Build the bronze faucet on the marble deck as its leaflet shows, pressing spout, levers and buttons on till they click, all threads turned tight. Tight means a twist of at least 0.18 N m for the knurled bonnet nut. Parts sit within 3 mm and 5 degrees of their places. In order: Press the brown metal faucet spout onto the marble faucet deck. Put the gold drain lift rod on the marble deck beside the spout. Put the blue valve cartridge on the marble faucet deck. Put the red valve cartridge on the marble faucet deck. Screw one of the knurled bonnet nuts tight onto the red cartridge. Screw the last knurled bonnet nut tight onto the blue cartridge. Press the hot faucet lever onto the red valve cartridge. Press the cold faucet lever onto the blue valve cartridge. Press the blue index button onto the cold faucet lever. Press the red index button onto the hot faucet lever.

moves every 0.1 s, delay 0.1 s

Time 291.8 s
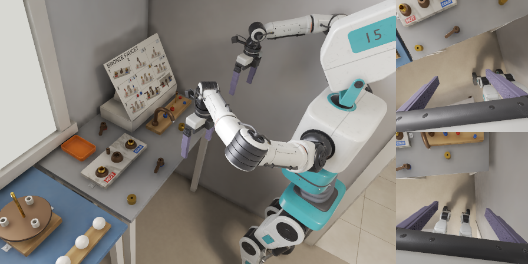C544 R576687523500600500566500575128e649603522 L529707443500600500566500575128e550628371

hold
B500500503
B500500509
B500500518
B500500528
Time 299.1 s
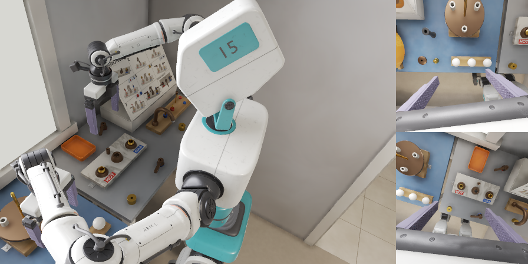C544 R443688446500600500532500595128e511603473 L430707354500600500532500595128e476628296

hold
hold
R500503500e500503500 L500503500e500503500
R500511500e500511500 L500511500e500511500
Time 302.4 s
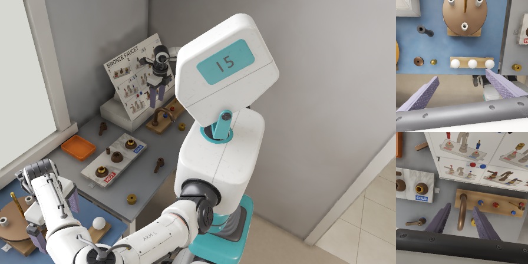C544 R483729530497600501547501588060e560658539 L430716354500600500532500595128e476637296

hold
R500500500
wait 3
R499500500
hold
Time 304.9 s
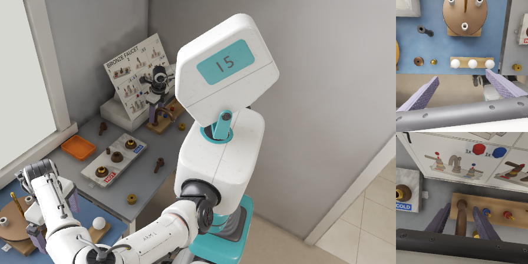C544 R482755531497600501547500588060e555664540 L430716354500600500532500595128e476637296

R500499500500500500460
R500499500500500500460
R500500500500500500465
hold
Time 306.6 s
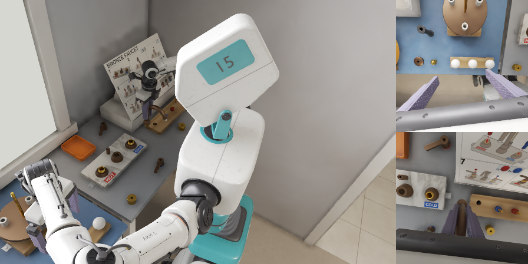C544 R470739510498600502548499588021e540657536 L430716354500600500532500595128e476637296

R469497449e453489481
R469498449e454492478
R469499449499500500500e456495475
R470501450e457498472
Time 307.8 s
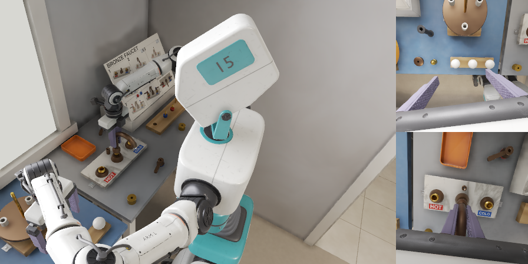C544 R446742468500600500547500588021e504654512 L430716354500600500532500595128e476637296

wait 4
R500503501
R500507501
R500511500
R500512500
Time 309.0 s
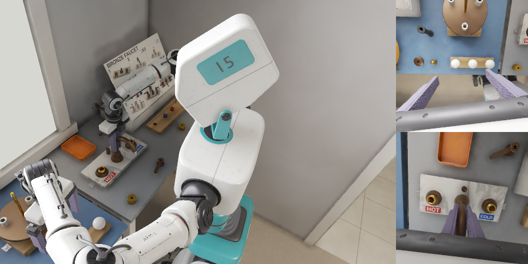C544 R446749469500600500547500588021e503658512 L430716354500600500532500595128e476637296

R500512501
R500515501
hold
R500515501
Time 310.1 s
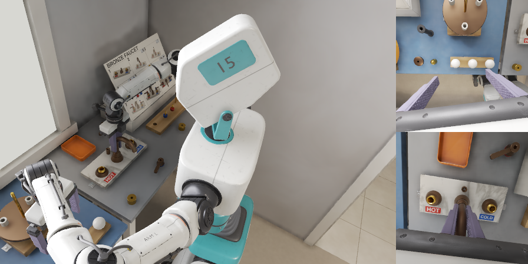C544 R446749469499600500547500588021e503659512 L430716354500600500532500595128e476637296

R500498500
hold
hold
R500497500
hold
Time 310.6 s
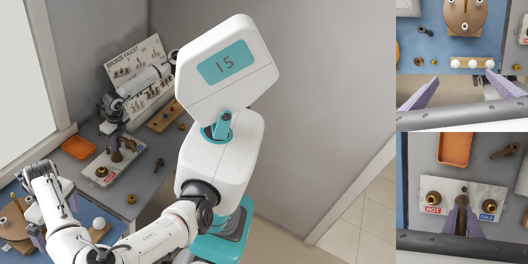C544 R446749469499600500547500588021e503659513 L430716354500600500532500595128e476637296

R500498500500500499519
hold
hold
hold
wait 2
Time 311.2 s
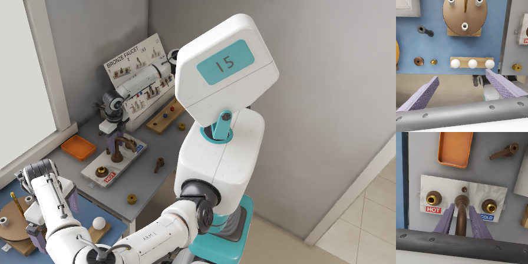C544 R446748469499600500547500588040e503658512 L430716354500600500532500595128e476637296

R501500500500500500500
R501493500
R500484501
R500474500
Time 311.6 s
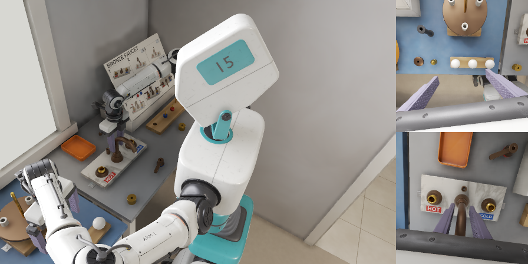C544 R446746469499600500547500588040e503658513 L430716354500600500532500595128e476637296

R500468499e504482499
R500465500
R501466501
R502469504500501500500
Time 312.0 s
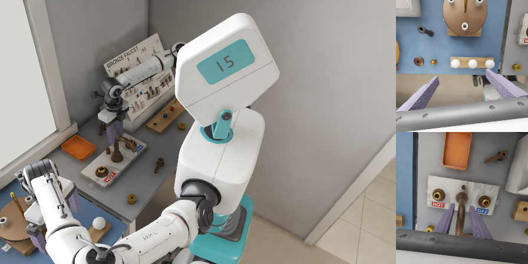C544 R446730469499600500547500588040e506649513 L430716354500600500532500595128e476637296

R505473510500502500500
R514481525500505499500
R524489541500509499500
R529497551500511500500e541499530
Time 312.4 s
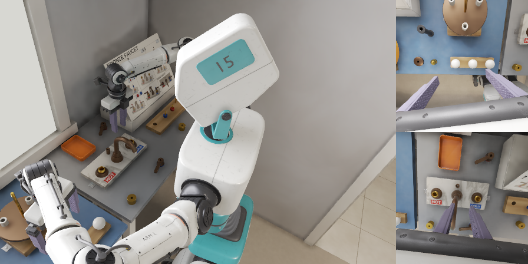C544 R452721479499600500554500584040e515646520 L430716354500600500532500595128e476637296

R531502555500511500500e544503529
R532506555500511499500e544508526
R532508555500511499500e544511523
R531509555500511499500e543513519
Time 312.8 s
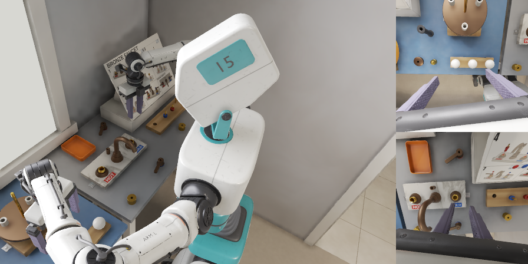C544 R465723504499600500567501574040e535649532 L430716354500600500532500595128e476637296

R531510555501511499500e541514515
R531512554501512499500e540516512
R531511554501512500500e539516509
R531512555500511500500e536516506
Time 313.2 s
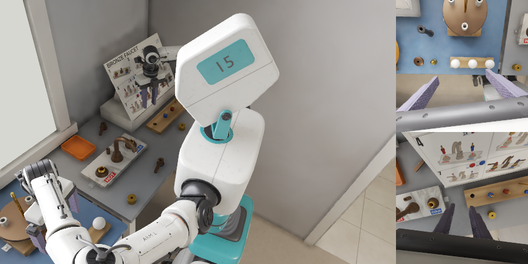C544 R478728528499600500579500561040e553656538 L430716354500600500532500595128e476637296

R531512555500511500500e530516504
R531513555501511499500e526515502
R531513554501511499500e524511500
R530514554501511500500
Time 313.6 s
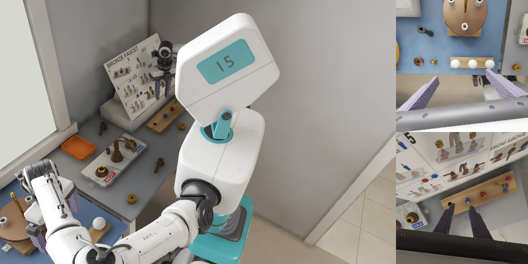C544 R491734552500600499588500547040e565663540 L430716354500600500532500595128e476637296

R529514554501511500500
R529514551501511499500
R526512546501509499500
R519509534501507500500
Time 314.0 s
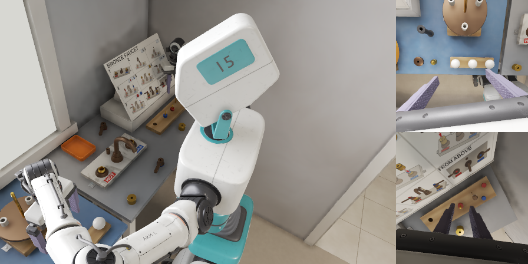C544 R503740574500600500595500533040e570666540 L430716354500600500532500595128e476637296

R511506521501504500500
R504502509501502500500
R501500502
hold
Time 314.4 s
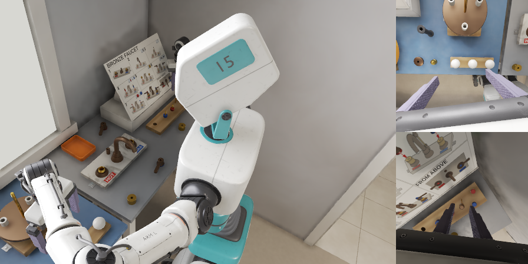C544 R506741580500600500596500529040e569666540 L430716354500600500532500595128e476637296

hold
R499500500
hold
R500503500
R500507499500500501500
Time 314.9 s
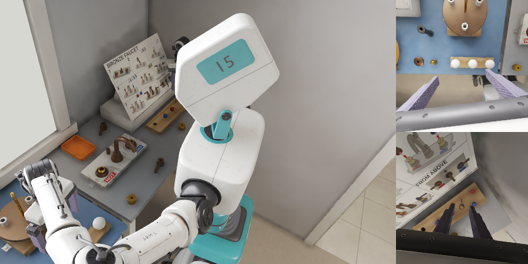C544 R506741580500600500596500529040e570666540 L430716354500600500532500595128e476637296

R500513499501500502500
R500519500
R500520500500500501500
R499516500
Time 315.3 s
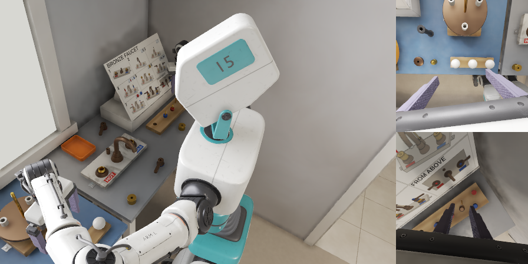C544 R507746580498600501596501529040e571668540 L430716354500600500532500595128e476637296

R500509500
R500503500
hold
hold
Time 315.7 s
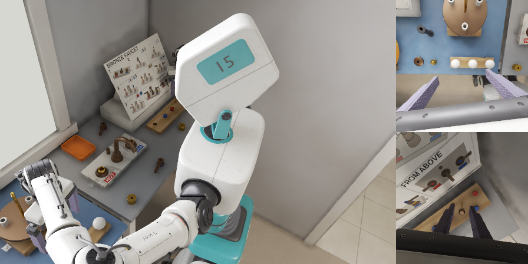C544 R506751580498600501596502529040e570668540 L430716354500600500532500595128e476637296

R500500500500500500460
hold
hold
hold
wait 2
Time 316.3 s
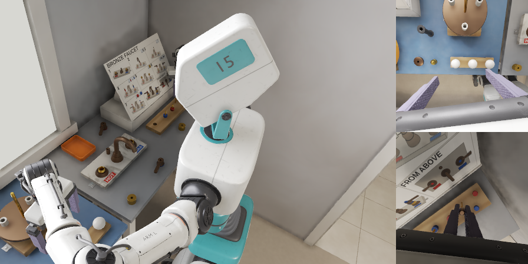C544 R506751580498600501596502529014e570668540 L430716354500600500532500595128e476637296

R500497500
R500492500
R500487500
R500484500
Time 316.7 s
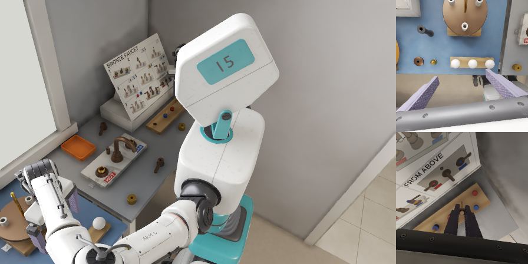C544 R506749580498600501596502529014e570668540 L430716354500600500532500595128e476637296

R497482497
R493479491
R485479479
R475482465
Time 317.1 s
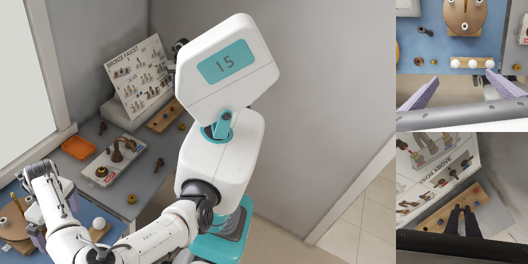C544 R503739575498600501596502528014e571667540 L430716354500600500532500595128e476637296

R468486455
R465489450
R465493449
R464495449499500500500e472487500
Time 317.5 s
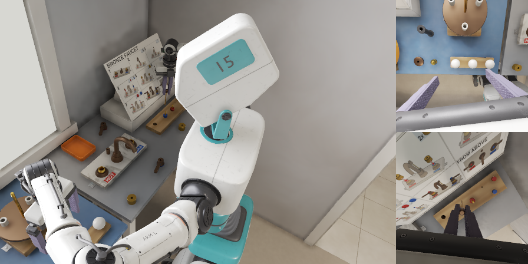C544 R491735557498600502596501529014e567665540 L430716354500600500532500595128e476637296

R464497449
R464497449499500500500
R465498449
R464499450
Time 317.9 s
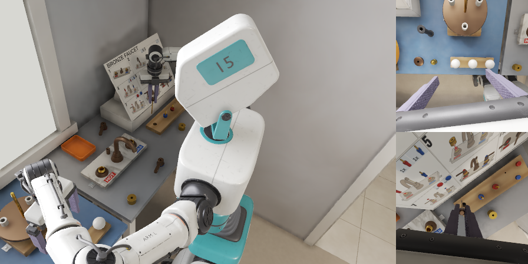C544 R475733534499600501596501528014e553660539 L430716354500600500532500595128e476637296

R464500450499500500500e457489489
R464500449e455488485
R464500450
R464501450
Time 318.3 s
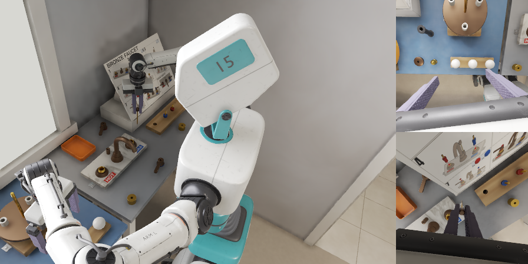C544 R460733512500600501596500528014e534655534 L430716354500600500532500595128e476637296

R464501450
R464501449499500500500
R465502451
R468502454e463498467
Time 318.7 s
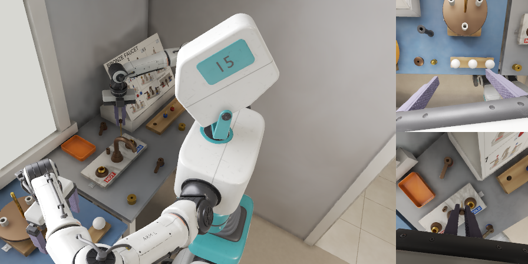C544 R445734489501600500596500528014e514654523 L430716354500600500532500595128e476637296

R474502463e471499471
R482501476
R491501487
R496500495
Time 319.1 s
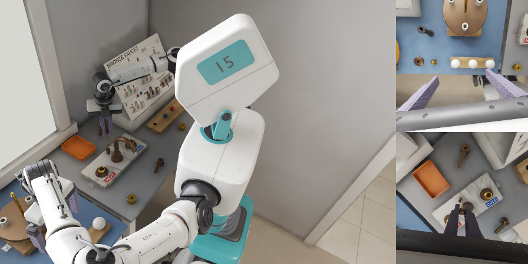C544 R435735475500600500596500528014e501655510 L430716354500600500532500595128e476637296

hold
hold
hold
R501504501500499499500
R501508501501499499500
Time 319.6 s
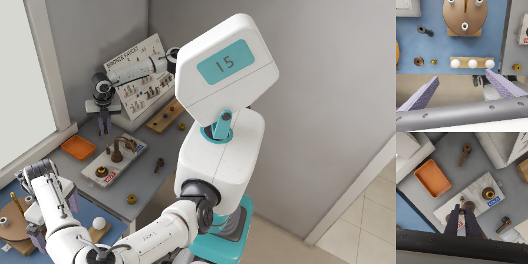C544 R435735475500600500596500529014e501655509 L430716354500600500532500595128e476637296

R501512500501500499500
R500515500
R500516501
R500516501
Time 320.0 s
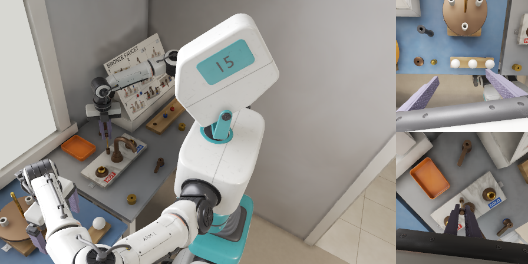C544 R435741475501600500596499529014e499658508 L430716354500600500532500595128e476637296

R500514501
R500511500
R500506500
hold
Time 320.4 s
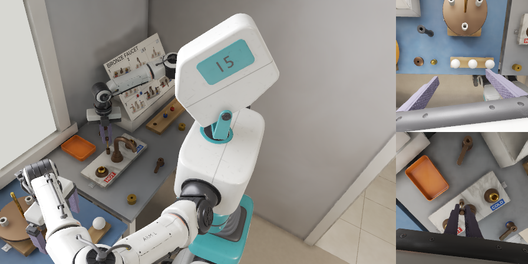C544 R435746475501600500596499529014e499660508 L430716354500600500532500595128e476637296

hold
R500502501500500500530
hold
hold
R500500500
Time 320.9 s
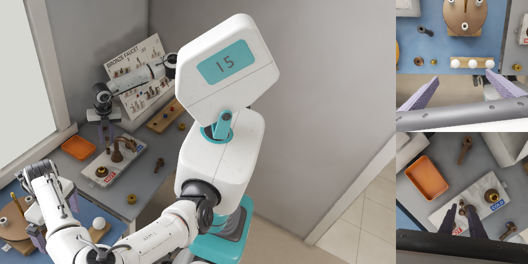C544 R435746475501600500596499529045e499661508 L430716354500600500532500595128e476637296

hold
hold
R500496500
R500489500
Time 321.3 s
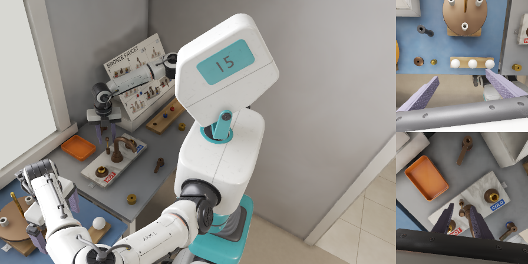C544 R435746475501600500596499529044e499661508 L430716354500600500532500595128e476637296

R504477504
R509465511500499500500
R518462521500497500500
R528469533500496500500
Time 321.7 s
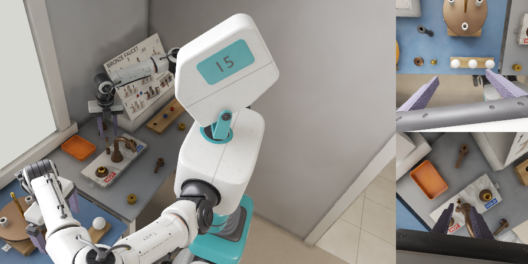C544 R438734478500600501595499530044e502656511 L430716354500600500532500595128e476637296

R535480541500496499500e539489531
R538492545500496499500e543495531
R539502546500495499500e545503530
R539509546500495499500e546508527
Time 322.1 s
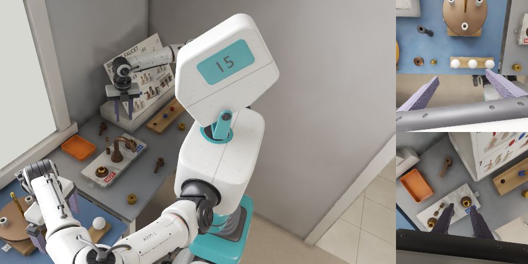C544 R455728499500600501593500537044e523652528 L430716354500600500532500595128e476637296

R539513546500495499500e545511523
R538516545500495499500e545513519
R538519544500496499500e544514515
R537520544500496500500e541515511
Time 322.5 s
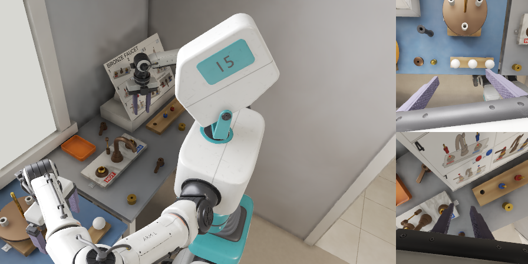C544 R469733516500600500590500543044e538656535 L430716354500600500532500595128e476637296

R536521544501495500500
R536523543501495499500
R535525540500496499500
R532524538500497500500
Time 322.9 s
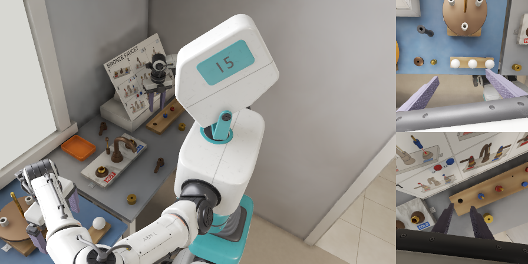C544 R485743536500600500587500549044e557663540 L430716354500600500532500595128e476637296

R526520531501497500500
R516514520
R508508510
R503503503500500500500
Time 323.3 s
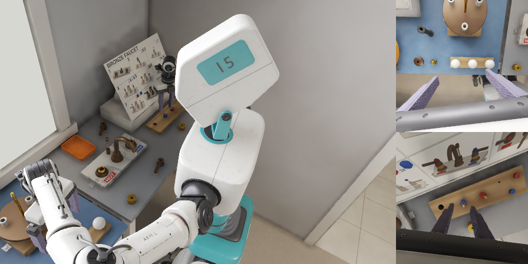C544 R494751547500600500585500552044e567668540 L430716354500600500532500595128e476637296

hold
R500500500
hold
R500503500
R500509500
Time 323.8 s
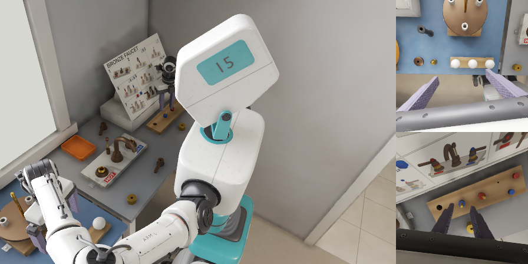C544 R494752548500600500585500552044e568668540 L430716354500600500532500595128e476637296

R500516500
R500523500
R500524500
R500519500e493499500
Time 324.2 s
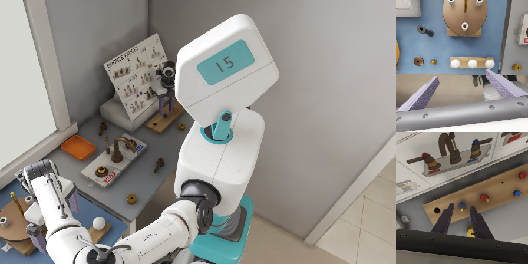C544 R494760548500600500585500552044e565669540 L430716354500600500532500595128e476637296

R500512500
hold
hold
hold
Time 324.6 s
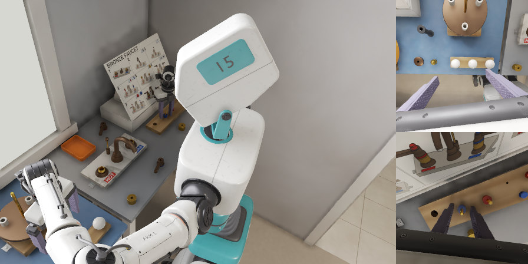C544 R494763548500600500585500552044e564669540 L430716354500600500532500595128e476637296

R500500500500500500460
R500500500500500500460
R500500500500500500460
R500500500500500500470
hold
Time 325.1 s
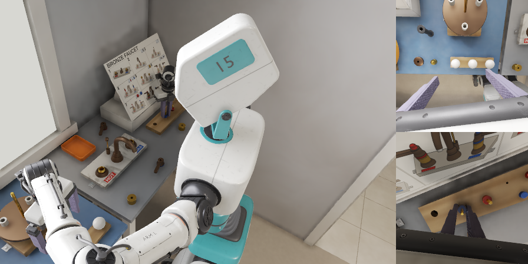C544 R494763548500600500585500552021e564669540 L430716354500600500532500595128e476637296

hold
R500498500
R500492500
R499484500
R500476500
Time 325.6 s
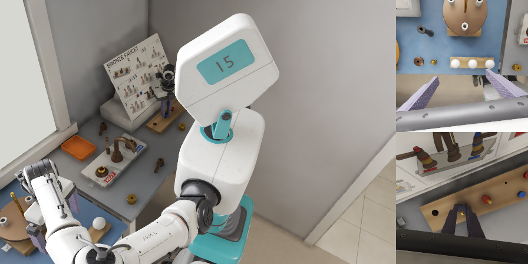C544 R494761548500600500585500552021e565669540 L430716354500600500532500595128e476637296

R498473497
R490477485
R480482471
R472488458
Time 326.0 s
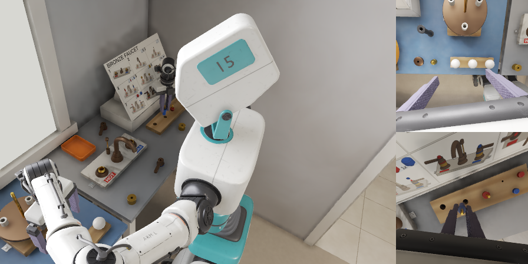C544 R491751543500600500585500552021e566667540 L430716354500600500532500595128e476637296

R467492450e464488499
R465495446e456486496
R464496446
R464498446
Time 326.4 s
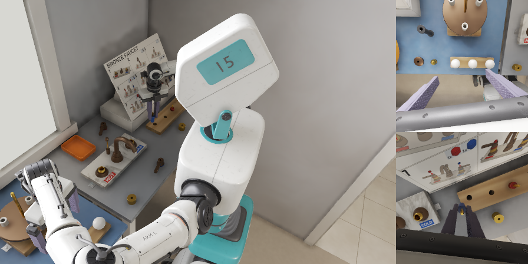C544 R478747521500600501585499552021e551662539 L430716354500600500532500595128e476637296

R464500447
R466501450
R470502454e457497481
R478503467e469497484
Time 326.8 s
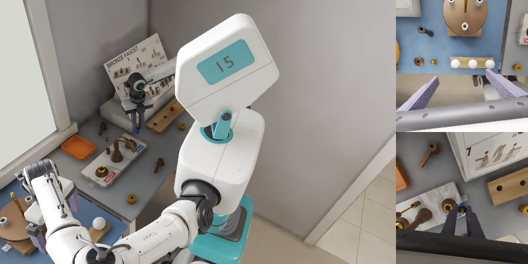C544 R462748496501600501585499552021e525660530 L430716354500600500532500595128e476637296

R486504480
R494502491
hold
R500500500
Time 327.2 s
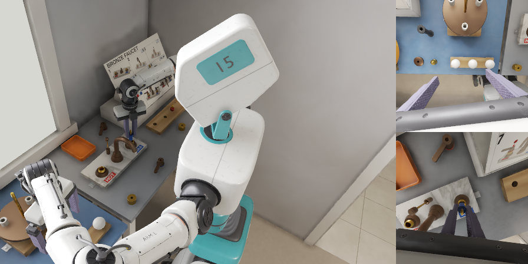C544 R458749491500600500585500552021e520660527 L430716354500600500532500595128e476637296

hold
hold
R500503500
R500507500
R500510500
